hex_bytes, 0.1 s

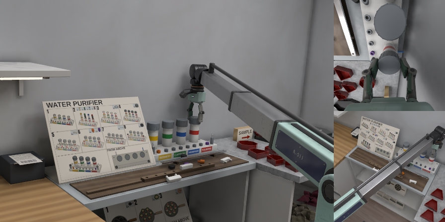R 157 349 1841, 0 100 0, -68 0 73, 55. Base. Camera 495, 1 17 99, 100 -6 0

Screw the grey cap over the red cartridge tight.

80080080080080081A45E800800800
